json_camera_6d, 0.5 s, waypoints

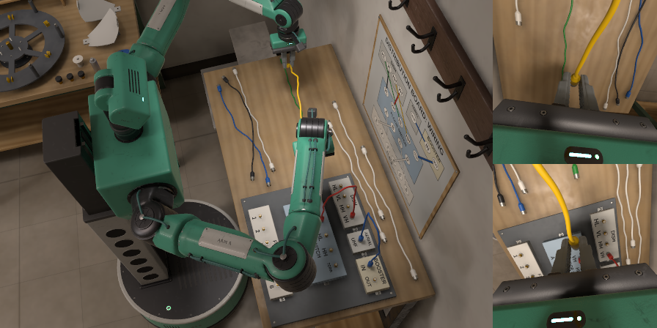R 202 -7 1539, 14 38 91, 98 -19 -6, 14. L 141 -340 1736, 7 58 81, -98 19 -6, 14. Base. Camera 1542, -9 -49 -87
{"right": {"position": [0.202, -0.007, 1.539], "rotation": [-0.153, -0.904, 0.400, 0.979, -0.195, -0.065], "gripper": 0.014}, "left": {"position": [0.141, -0.340, 1.736], "rotation": [0.187, 0.791, -0.583, -0.980, 0.190, -0.057], "gripper": 0.014}, "base": [0.000, 0.000, 0.000]}

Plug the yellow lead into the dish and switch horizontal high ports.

{"right": {"position": [0.219, 0.063, 1.408], "rotation": [-0.051, -0.999, 0.020, 0.984, -0.053, -0.172], "gripper": 0.000}, "left": {"position": [0.196, -0.240, 1.582], "rotation": [0.073, 0.527, -0.847, -0.995, 0.102, -0.023], "gripper": 0.000}, "base": [0.000, 0.000, 0.000]}
